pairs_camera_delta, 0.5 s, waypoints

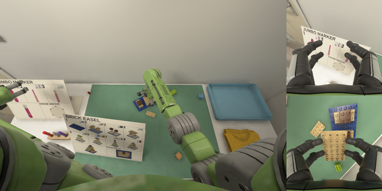R 48 27 886, 0 50 86, -40 -79 46, 53, tips 18 -34 135, 18 34 135, -18 35 134, -18 -34 135. L -619 -35 616, -28 -38 88, 94 -29 17, 62, tips 18 39 147, 18 -39 147, -18 -39 147, -18 39 147. Base. Head 0 60. Camera 873, 0 -50 -87

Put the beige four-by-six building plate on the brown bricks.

R: position x=-58 y=-5 z=+20 rotation rx=-0.1 ry=-3.6 rz=-5.5 grip=-14 thumb thumb_x=+0 thumb_y=+19 thumb_z=-8 index index_x=+0 index_y=-28 index_z=-11 middle middle_x=+0 middle_y=-28 middle_z=-11 ring ring_x=+0 ring_y=+28 ring_z=-11 | L: position x=+0 y=+0 z=+0 rotation rx=+0.0 ry=+0.0 rz=+0.1 grip=+1 thumb thumb_x=+0 thumb_y=+0 thumb_z=+0 index index_x=+0 index_y=+0 index_z=+0 middle middle_x=+0 middle_y=+0 middle_z=+0 ring ring_x=+0 ring_y=+0 ring_z=+0 | base forward=-1 left=+1 turn_left=+0.0
